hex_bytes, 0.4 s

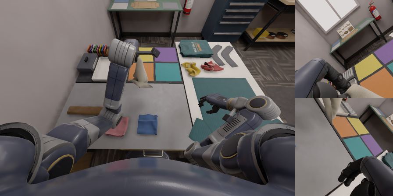R 326 527 235, 0 100 0, -50 0 87, 31, tips 15 24 124, 24 70 125, 6 70 125, -10 40 66, -21 39 59. L -61 349 443, 0 93 36, 2 36 -93, 0, tips 15 -37 125, 26 -48 125, 8 -49 126, -10 -43 56, -22 -42 51. Base. Head 0 60. Camera 1530, 0 87 50, 100 0 0

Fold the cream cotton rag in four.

800800800800800800ACD8008008008008008008008008008008008008008008007CE7E77B1841803823FFF800800800800800800800800800800800800800800800800800800800800
